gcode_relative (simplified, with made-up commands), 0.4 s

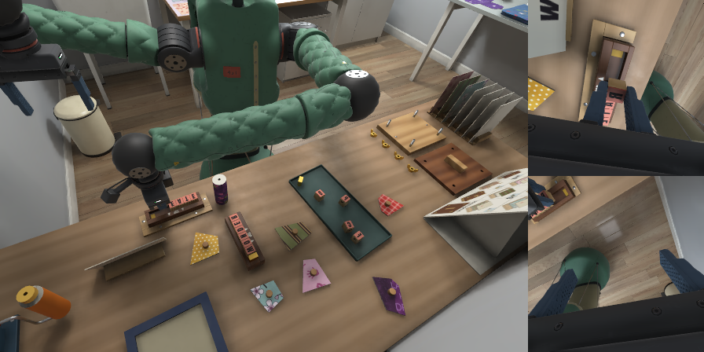R 537 -472 304, 0 0 -100, 0 -100 0, 110. L 662 -314 82, -17 -4 -98, -95 -28 17, 23. Base. Camera 1091 -162 673, -61 18 -78, 22 97 5

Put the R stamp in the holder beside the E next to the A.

T1 G91 G1 X0.1 Y1.3 Z0.5
T2 G91 G1 X-0.2 Y-0.4 Z-17.4 A0.0 B0.1 C-0.2 S18.4
